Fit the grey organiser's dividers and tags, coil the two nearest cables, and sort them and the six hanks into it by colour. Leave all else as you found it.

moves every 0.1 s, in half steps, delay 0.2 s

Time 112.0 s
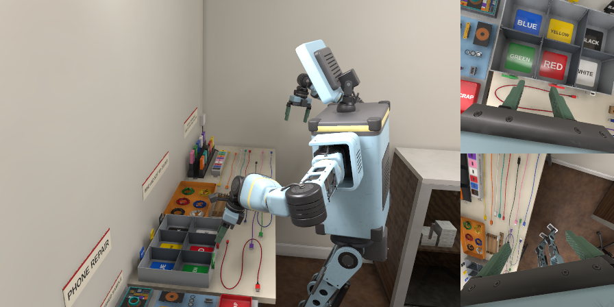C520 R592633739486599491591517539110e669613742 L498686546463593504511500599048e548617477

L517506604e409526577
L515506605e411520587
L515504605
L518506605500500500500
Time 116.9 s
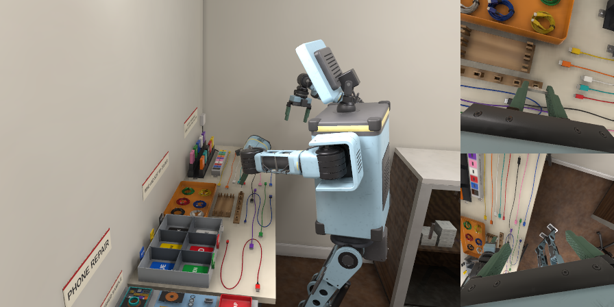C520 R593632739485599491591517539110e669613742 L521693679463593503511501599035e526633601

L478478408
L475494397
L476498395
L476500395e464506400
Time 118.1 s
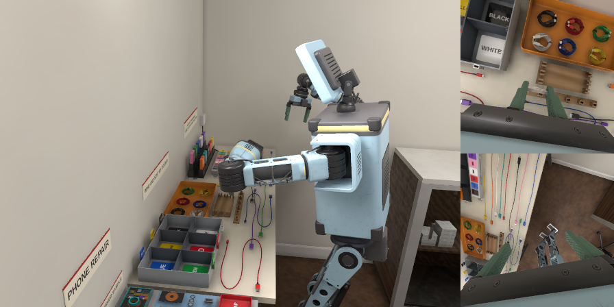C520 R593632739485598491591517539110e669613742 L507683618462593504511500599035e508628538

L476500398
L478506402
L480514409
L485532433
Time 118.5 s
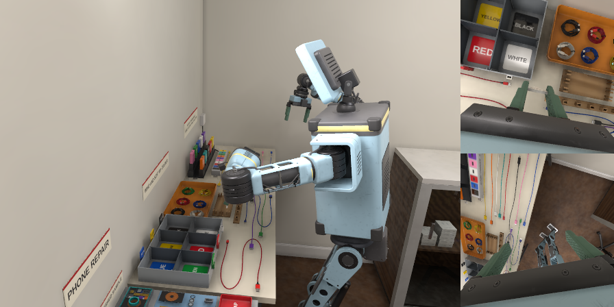C520 R593632739485599491591517539110e669613742 L502683596462593504511500599035e514626515

L491542459
L495532482
hold
L500500500
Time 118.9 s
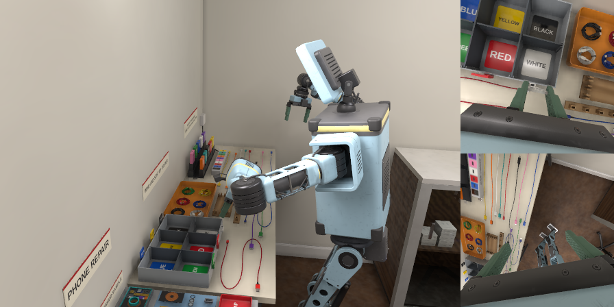C520 R593632739485599491591517539110e669613742 L499690583463593504511500599035e520627505

hold
hold
L500504500
L500506500
L501508499
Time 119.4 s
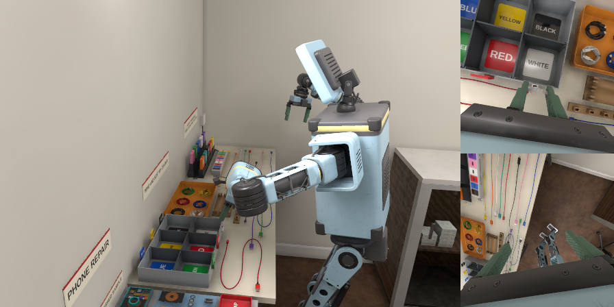C520 R593632739485599491591517539110e669613742 L499691583462593504511500599035e520627505

L501508499501500501500
L501508499
L501508499
L501508499
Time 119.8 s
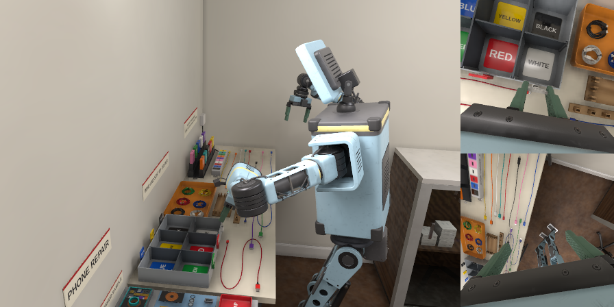C520 R593632739486599491591517539110e669613742 L499692582462592504511500599035e520628504

L500510500
L500512500
L500512500
L501512499
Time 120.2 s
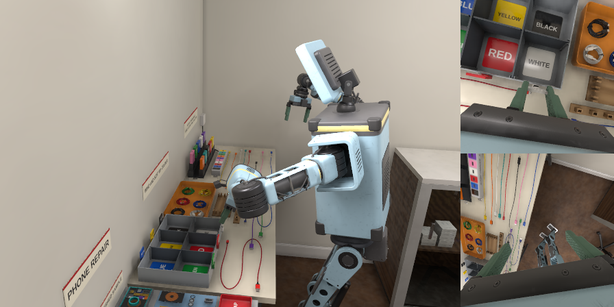C520 R593632739485599491591517539110e669613742 L499694582462592504511500599035e520629505

L503512500
L503510500
L503510500
L503512500
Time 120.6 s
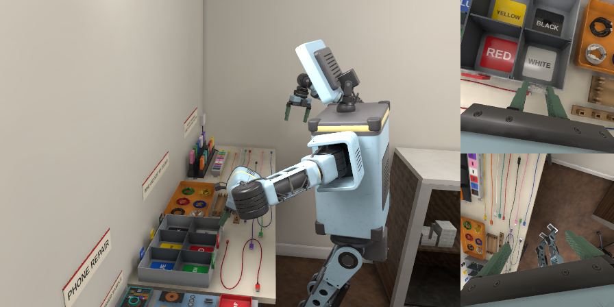C520 R592633739486599491591517539110e669613742 L499696582461592504511500599035e520629505

L503512500
L503512500
L504510501
hold
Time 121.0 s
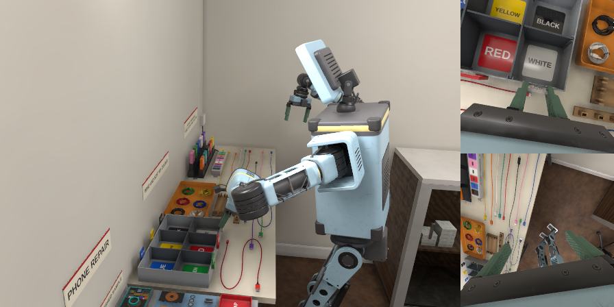C520 R592633739486599491591517539110e669613742 L499699582461592504511500599035e520630505

L501500501
hold
hold
hold
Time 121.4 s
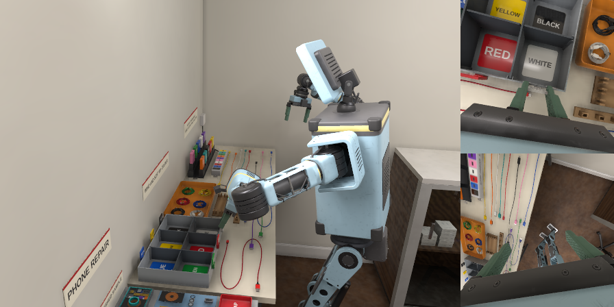C520 R592633739486599491591517539110e669613742 L499699582462592504511500599035e520630505

hold
L503500500500500500500
L503500500500500500516
hold
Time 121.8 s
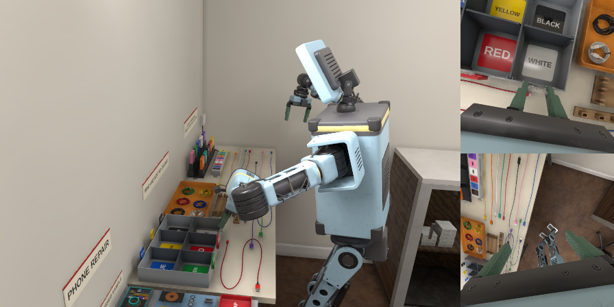C520 R593632739486599491591517539110e669613742 L499699582461592504511500599035e520630505

hold
hold
hold
hold
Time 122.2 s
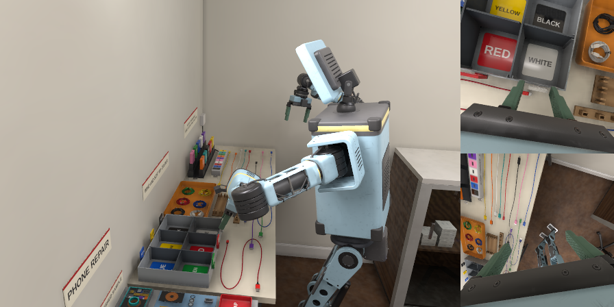C520 R593632739485599491591517539110e669613742 L499699582462592504511500599051e520630505

hold
hold
hold
hold
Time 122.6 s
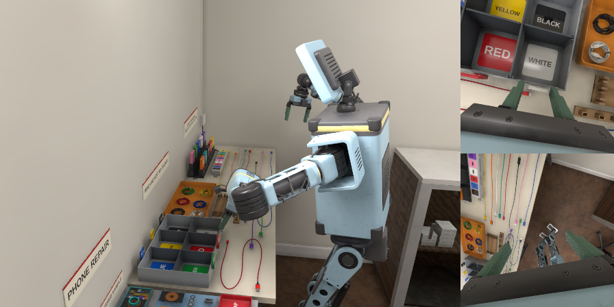C520 R593632739485599491591517539110e669613742 L499699582462592504511500599051e520630505

hold
hold
hold
hold
